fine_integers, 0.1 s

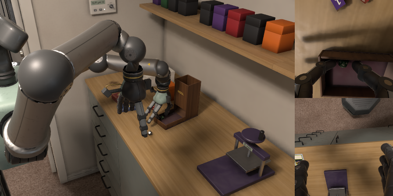R 398 -264 1214, 0 0 -100, 0 100 0, 126, tips 0 -75 145, 23 74 147, 0 74 147, -23 74 147. L 716 115 912, 1 0 -100, 99 16 1, 28, tips 0 24 145, 23 -102 129, 0 -22 147, -23 -103 129. Camera 112 -949 1724, 38 78 -50, 90 -44 0
39841,-26393,121414,-27,-31385,5,12610,0,-7533,14508,2303,7366,14673,0,7365,14673,-2303,7365,14673,71572,11499,91207,20305,23875,185,2769,0,2388,14457,2303,-10219,12914,0,-2151,14650,-2303,-10290,12889

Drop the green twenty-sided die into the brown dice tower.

39842,-26397,121407,-31,-31393,19,12610,0,-7528,14510,2303,7360,14675,0,7360,14675,-2303,7360,14675,71598,11507,91307,20299,23870,196,1960,0,2059,14459,2303,-10180,12946,0,-1659,14654,-2303,-10305,12923
